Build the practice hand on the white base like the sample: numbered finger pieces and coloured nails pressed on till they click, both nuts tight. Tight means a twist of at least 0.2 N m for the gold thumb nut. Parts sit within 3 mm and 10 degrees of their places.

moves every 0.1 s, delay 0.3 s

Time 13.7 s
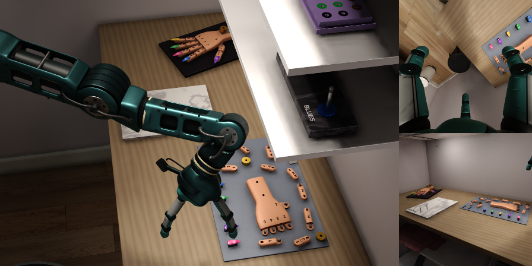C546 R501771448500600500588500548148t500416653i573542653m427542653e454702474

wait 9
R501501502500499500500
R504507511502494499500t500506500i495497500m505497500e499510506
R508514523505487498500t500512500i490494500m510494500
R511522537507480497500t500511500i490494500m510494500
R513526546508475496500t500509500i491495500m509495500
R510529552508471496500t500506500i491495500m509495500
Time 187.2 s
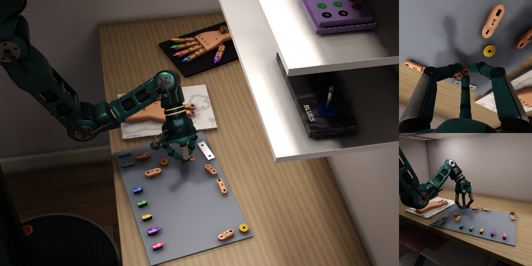C546 R491830548512599500480503598018t500483652i514508652m485509652e421799552

R502501517515525481500
R503501517517524482500
R504501517520524484500
R504501517523523487500m507494496
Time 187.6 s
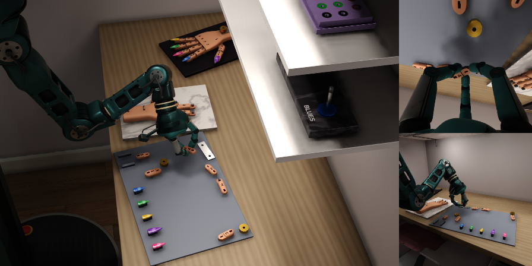C546 R493829556540592504517489598018t500483652i514508652m485509652e414802552

R504501519525523490500m507494496
R504501519526523494500m507494496
R505500519526522497500m507494496
R505500519527521500500m507494496
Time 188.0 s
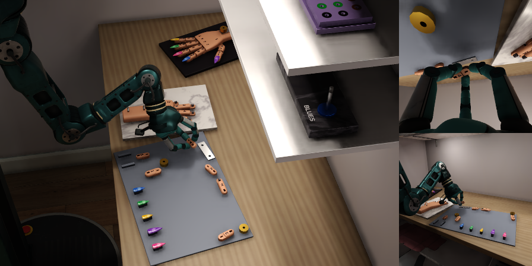C546 R495830564562577511543454578018t500483652i514508652m485509652e409803551

R505500520528521504500m507494496
R506499521527521507500m507494497
R506499520526521510500m507494497
R506500520524521513500m507494496
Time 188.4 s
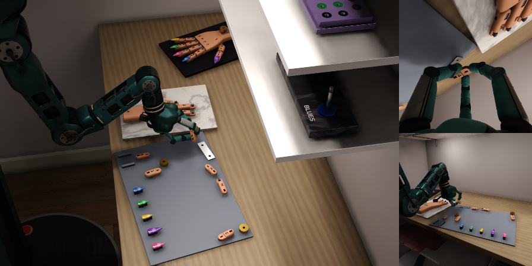C546 R497830571570569517558431543018t500483652i515508652m485509652e409803551

R506499520522522516500m507494496
R506499520520522519500m507494496
R506499520516522521500m507494496
R506499519512522523500m507494496
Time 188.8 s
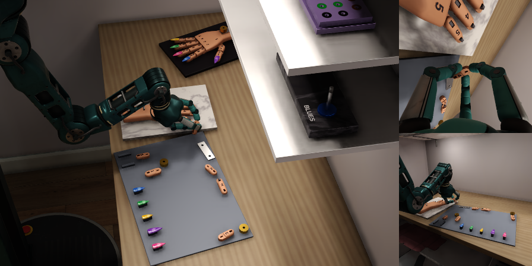C546 R500830582565572522575436488018t500483652i514508652m485509652e418801551

R505499518509522525500m507494496
R506499517506523526500m507494496
R506499517502524525500m507494496
R506500517500524524500m507494496
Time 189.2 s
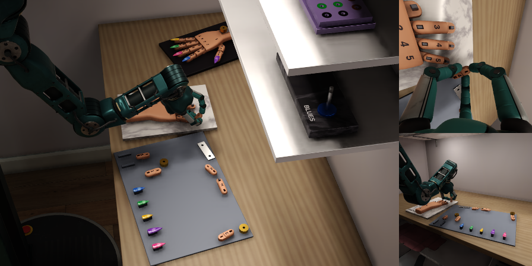C546 R502830589550584521580464453018t500483652i515508652m485509652e427796553

R505504516498523523500m507494496
R505508514495520521500m507494496
R504510509493513518500m507494496
R502509503494505514500i494495497m507494496
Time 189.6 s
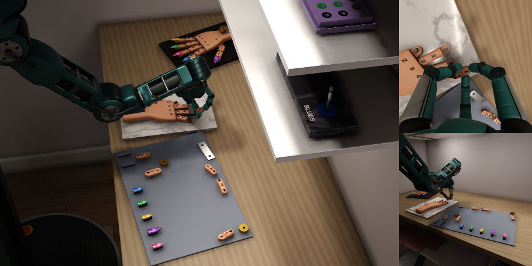C546 R504830596521597513566495425018t500483652i515508652m485509652e441786558

R500506500496501508500m507494496
Rm507494496
Rm507494496
Rm507493496
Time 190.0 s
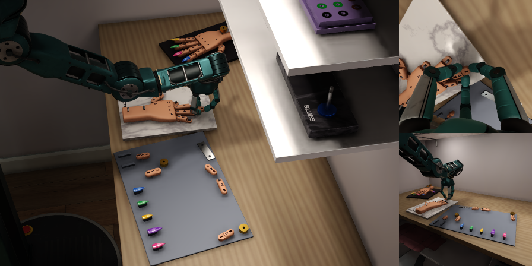C546 R505834600494600502549504413018t500483652i515508652m485509652e455769565

Rm507493496
Rm507493496
Ri494496497m507493496
Ri494496497m507493496
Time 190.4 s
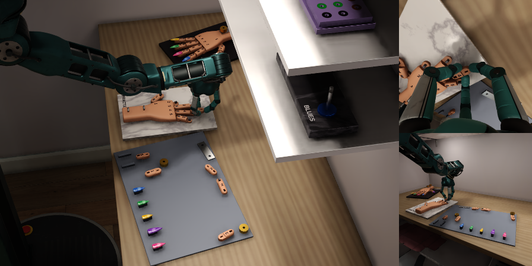C546 R505834600493600501549504413018t500483652i515508652m485509652e455769565

Ri494496497m507493496
R500500500501501501500t500507497i494496497m507493496
R500501500501502502500i494496497m507493496
R500502500i494496497m507493496
R500502499500500501500i494496497m507493496
R500502499i494496497m507493496
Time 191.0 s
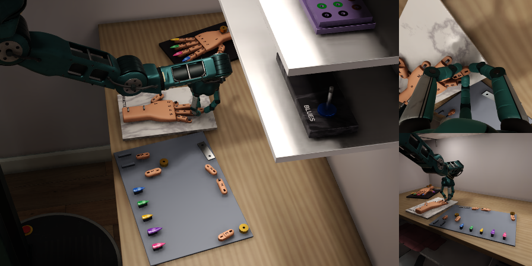C546 R505834600493600501548505413018t500483652i515508652m485509652e455769565

R500503500i494496497m507493496
Ri494496497m507493496
R500501500i494496497m507493496
Ri494496497m507493496
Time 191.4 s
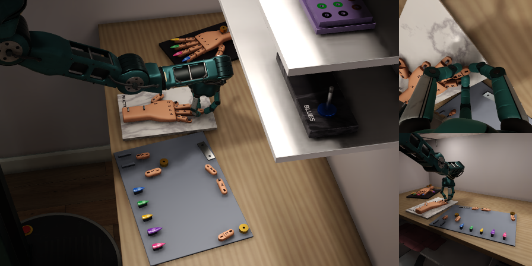C546 R505835600491600502548506412018t500483652i515508652m485509652e456767564

Ri494496497m507493496
Ri494496497m506493496
Ri495496497m506493496
Rt500505498i496497498m505495497
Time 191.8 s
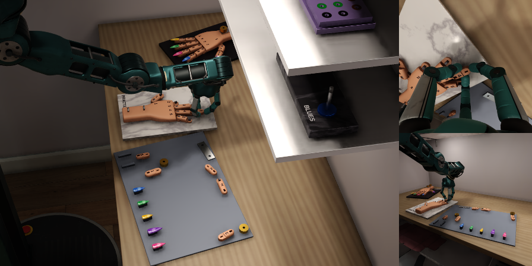C546 R505836600491600502548506412018t500483652i515508652m485509652e456767565

Rt500502499i499499499m502498499
Rt500499500i501500500m499500500
Rt500499500m499501500
Rt500498500i501501500m498501500
Rt500498500i502501500m498501500
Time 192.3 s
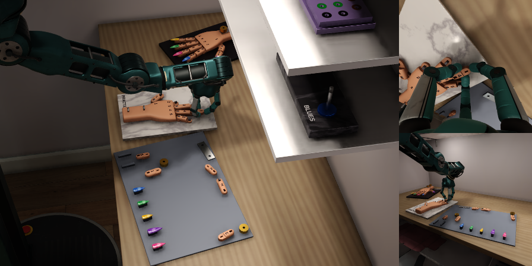C546 R505836600491600502548506412020t500482652i516509652m484509652e456767565

Rt500497500m498501500
Rt500498500i502501500
R500499500
R500494500i501501500
R500489500
R500487500
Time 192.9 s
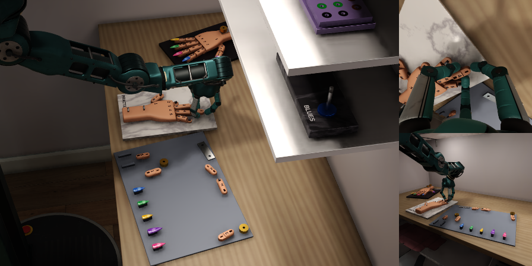C546 R505836600491600502548506412025t500479652i518510652m482510652e456767565

R500488500t500499500m499500500
R498493500500500499500
R496497500t500503500i498499500m502499500
R495500500499500498500t500505500i496498500m504498500
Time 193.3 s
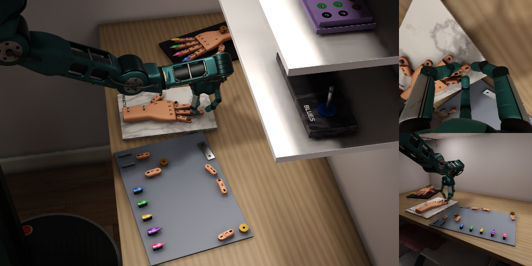C546 R505832600491600502548506412026t500479652i519511652m482511652e456769564

R495500501499500497500
R494500501499500497500t500505500i496497500m504498500
R493500500500500497500t500505500i496497500m504498500
R493500500500500498500i496497500m504498500
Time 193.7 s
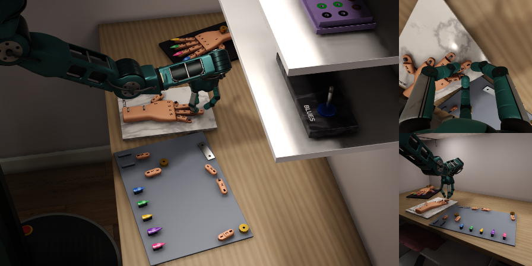C546 R503830600494600501548504412022t500482652i517510653m483510652e452774564

R493500500499500498500t500505500i495497500m504498500
R495500500499500498500t500505500i495497500m504498500
R496500500500500498500t500505500i495497500m504498500
Rt500505500i495497500m504498500
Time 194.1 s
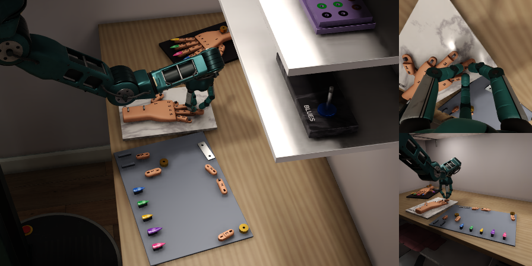C546 R501830600498600501548502412011t500487652i512507653m488507652e447779564

Rt500505500i495497500m504497500
Rm505497500
Rt500503498i495497497m503498498
Rt500506497i492495495m506496496
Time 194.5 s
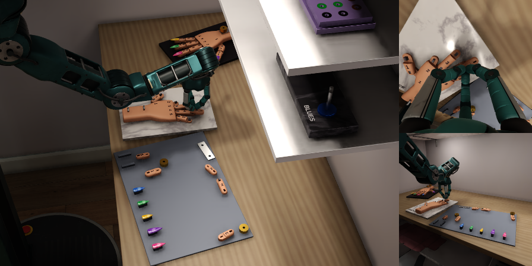C546 R499830600500600500548500412002t500492653i508504653m491505653e446781563

R500502500i493496496m506497497
R500503501i493496496m506497497
R500505501
R500506501
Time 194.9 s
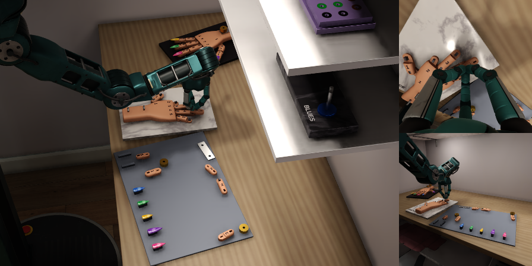C546 R499830600500600500548500412000t500493653i507504654m493504653e446780563

R500504500
hold
hold
R500504500
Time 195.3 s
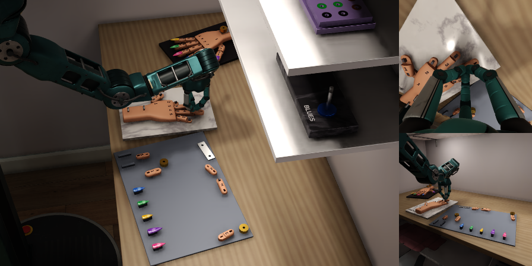C546 R499832601500600500548500412000t500493653i507504654m493504653e446780564

R499507499
R499509499
R499512499i492496496
R498515499
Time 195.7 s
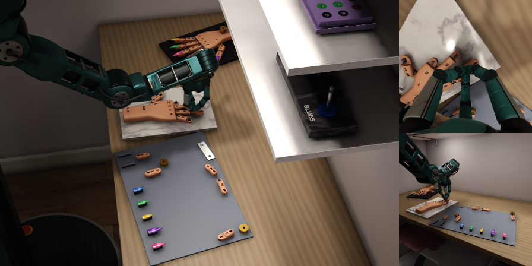C546 R499832601500600501548500412000t500493653i506504653m493504653e446780564

R498517499
R498517499
R498517499
R498516499i493496497
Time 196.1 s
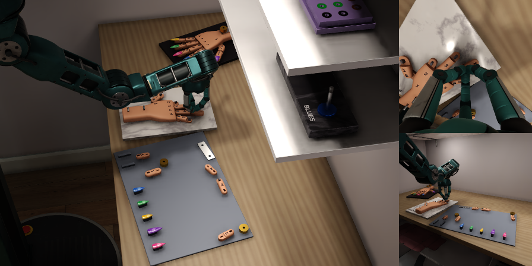C546 R499833601501600501548500412000t500493653i506504653m493504653e445781564

hold
hold
R501501501t500508496i490494495m509495495
R500500500
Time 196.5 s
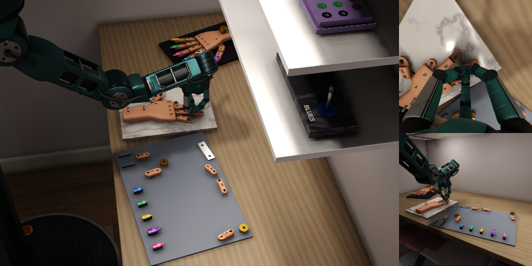C546 R499833601502600501548500412000t500493653i506503653m493504653e445781563

R500498500t500502498i496498497m503498497
R498494499t500491499i507504499m493504499
Rt500483499i514508499m486508500
Rt500484500i514508500
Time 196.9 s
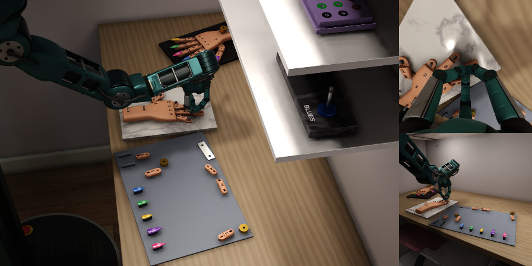C546 R500833601500600500548500412000t500493653i506504653m493504653e445781564

hold
hold
R500499500m498501500
R500495500e500495500
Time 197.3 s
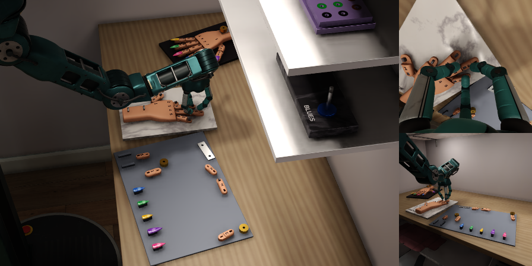C546 R499832600500600500548500412030t500476652i519511652m480511652e445781563

R500488500e500487500
R500480500e500481500
R500475500e500479500
R500475500e500479500
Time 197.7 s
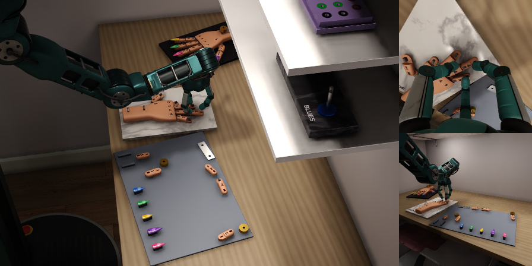C546 R499829601500600500548500412033t500475653i521512653m479512653e446778564

R500478500e500479500
R500480500e500479500
R500480500e500479500
R500481500e500480500
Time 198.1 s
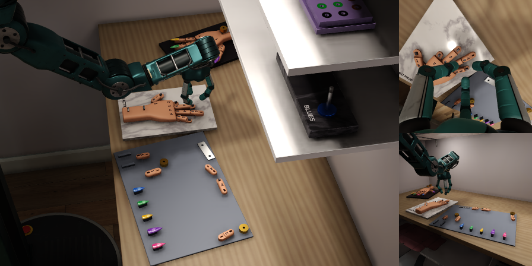C546 R499820601500600500548500412033t500475653i521512653m479512653e446771564

R500485500e499481500
Re499487500
hold
hold
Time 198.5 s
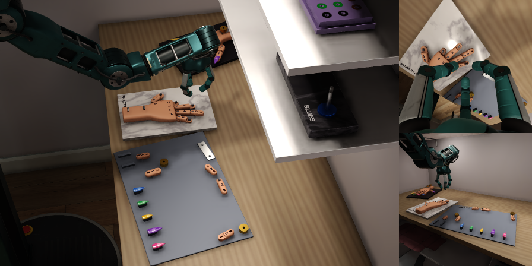C546 R499811601500600500548500412033t500475653i521512653m479512653e446762564

R500499500
hold
hold
R500500500
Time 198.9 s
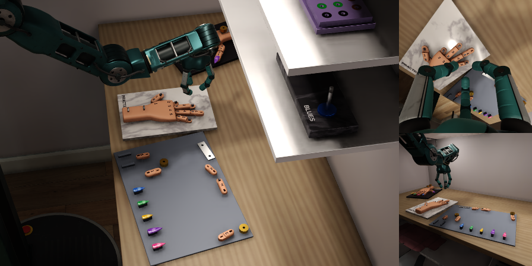C546 R499810601500600500548500412033t500475653i521512653m479512653e446759564

Re499496500
R500500500e499492500
Re499489500
Re499487500
R500501500e499485500
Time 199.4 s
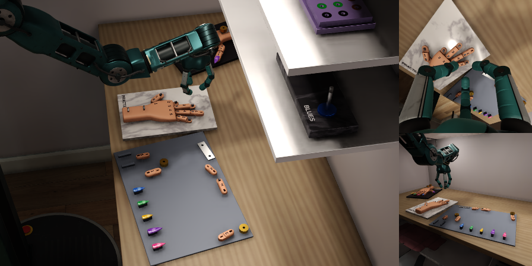C546 R499810601500600500548500412033t500475653i521512653m479512653e445757564

Re500482500
Re500480500
Re501479501
Re502478501
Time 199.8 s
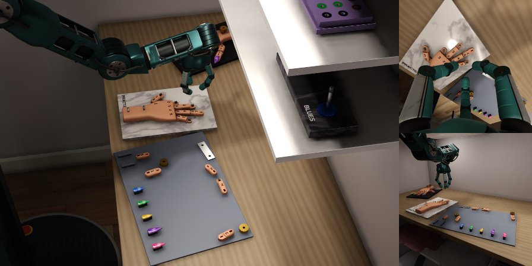C546 R499810601500600500548500412033t500475653i521512653m479512653e445751563

Re503477501
Re504476501
Re505475502
Re505476502
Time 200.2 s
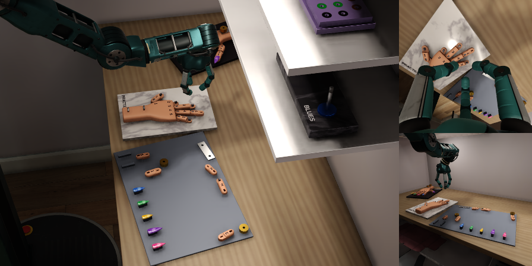C546 R499810601500600500548500412033t500475653i521512653m479512653e446741564

R500499500e505479502
Re505483502
R500499500e504487502
Re502493501
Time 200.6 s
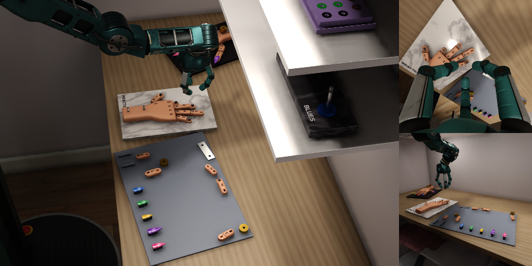C546 R499810601500600500548500412033t500475653i521512653m479512653e448732564

hold
hold
hold
R493500491500498500500
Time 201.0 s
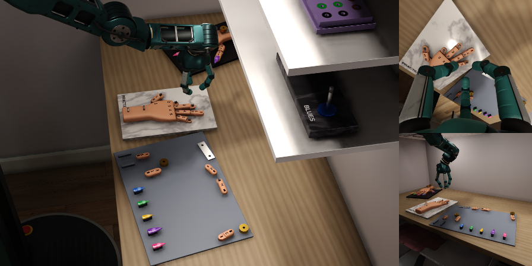C546 R499810601500600500548500412033t500475653i521512653m479512653e450727565

R484500480499496501500
R475500469499494502500
R470499461499492502500
R466500457499491502500
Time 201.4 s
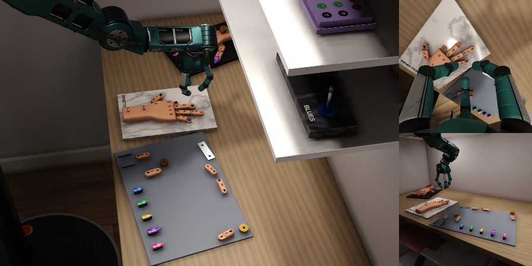C546 R496810597499600500550500414033t500475653i521512653m479512653e445733562

R465500456500491500500
R466501458502491493500
R467502461504492485500
R467508462502492485500
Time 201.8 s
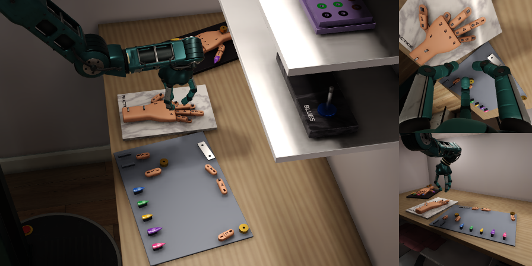C546 R482810579498600500561501421033t500475653i521512653m479512653e429747552

R468517462499492490500
R475529469497494500500
R486540480495496512500
R496540490495497516500
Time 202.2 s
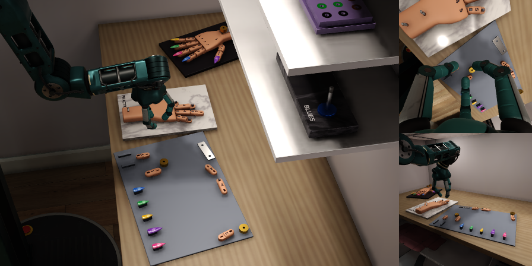C546 R468814562517598504569490429033t500475653i521512653m479512653e404756544

R500530497497499514500
R500519500498500510500
R499509500498500505500
R498503500499500502500
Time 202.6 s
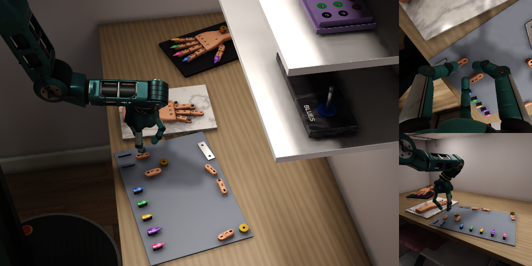C546 R463829557499600499573500432033t500475653i521512653m479512653e413754544

R499500500
hold
hold
hold
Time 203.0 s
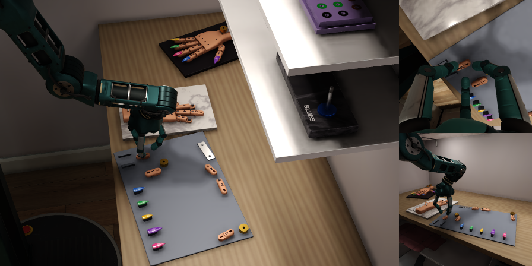C546 R463832557494600497573503432033t500475653i521512653m479512653e417753544

R500500500
hold
R500504500
R500509500
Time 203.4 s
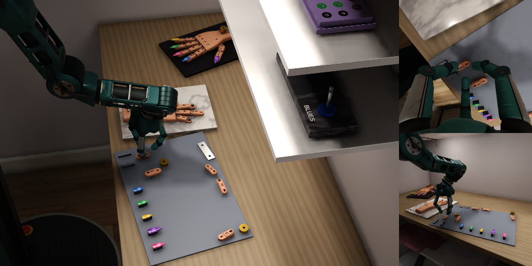C546 R463832557494600497573503432033t500475653i521512653m479512653e417753544

R500512500501500501500
R501513500
R500511500
R499508500
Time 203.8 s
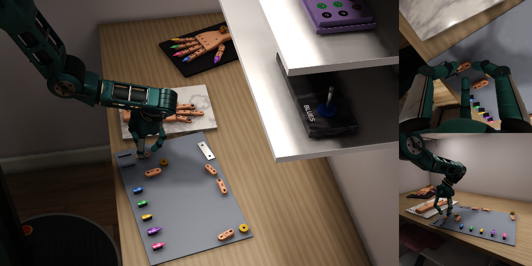C546 R463835557494600498573503432033t500475653i521512653m479512653e418752544

R500505500
hold
R500500500
Rt500501500i499500500m501500500
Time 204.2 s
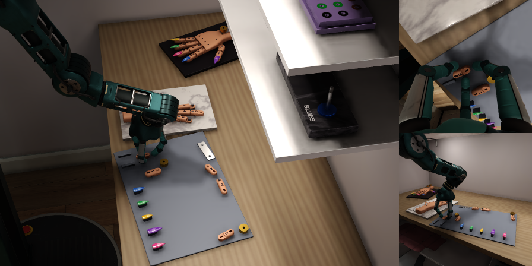C546 R463839557493600498573504432033t500475653i521512653m479512653e422751544

Rt500505500i495497500m504497500
hold
Rt500505500i495497500m505497500
Rt500505500i495497500m505497500
Rt500505500i495497500m505497500
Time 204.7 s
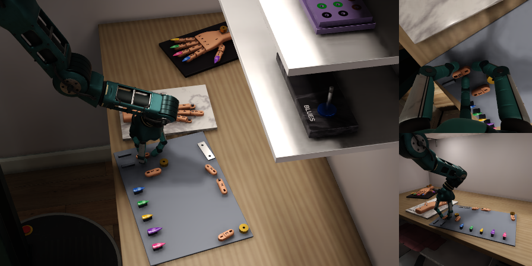C546 R463839557493600498573504432026t500479653i518510653m481511653e422751544

Rt500505500i495497500m505497500
Rt500502499i497498498m503498498
Rt500505497i493496496m507496496
Rt500506496i492496495m508495495
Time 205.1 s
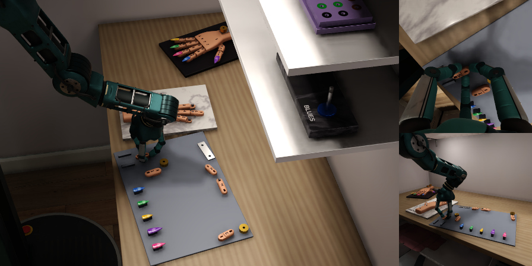C546 R463839557493600498573504432018t500483653i514508653m485509653e422751544

Rt500507497i492496496m508495496
hold
Rm508495496
R500497500t500507497
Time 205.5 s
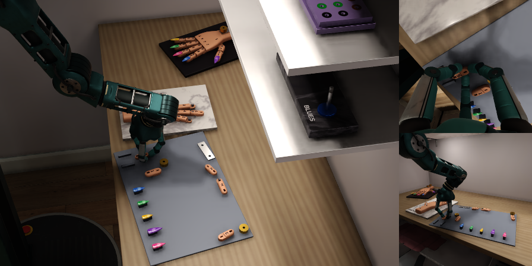C546 R463839557493600498573504432015t500484652i512507652m486508652e422751544

R500493500m508495496
R500488500m509494496
R500484500m509494496
R500486500
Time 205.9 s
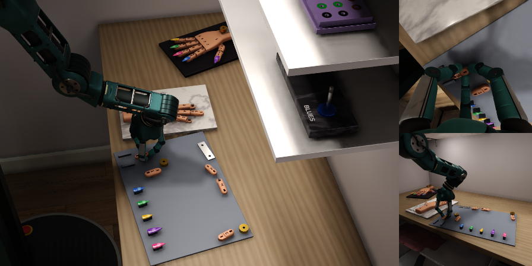C546 R463838557493600498573504432014t500484652i512507652m486508652e421751544

hold
hold
R500500500
Rm508494495
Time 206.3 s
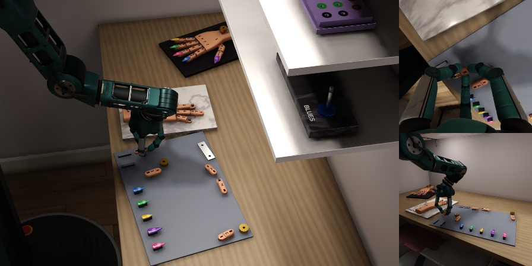C546 R463833557493600498573504432014t500484652i512507652m486508653e418752544

Rt500508497m508494495
R500493501500500498500m508494495
R501481501501500495500i494496497m508494496
R507473507501504494500i494496497m508494496
